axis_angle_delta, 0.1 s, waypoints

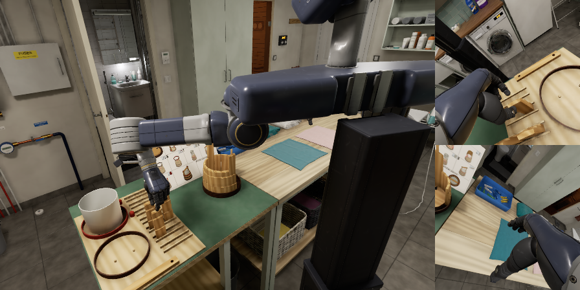R 500 -199 1233, 0 0 -100, 95 30 0, 96, tips 15 -12 123, 21 106 124, 4 106 125, -13 107 122, -28 104 102. L 273 503 1049, -4 9 -100, 89 46 1, 14, tips 15 -27 124, 15 -67 125, 6 -43 74, -10 -40 66, -22 -39 60. Base. Camera -469 395 1645, 88 -17 -45, -21 -98 -4

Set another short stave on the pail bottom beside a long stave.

right position: 0.0 -0.1 0.0; rotation: -0.26 -0.94 0.21 0.6; thumb: 0.0 0.0 0.0
left position: 0.0 -0.1 0.0; rotation: 0.48 0.32 0.82 0.2; gripper: 1.3; thumb: 0.0 0.0 0.0; index: 0.0 0.1 0.0; middle: 0.0 0.0 0.0; ring: 0.0 -0.1 0.0; little: 0.0 0.0 0.0
base: 0.0 0.0 0.0
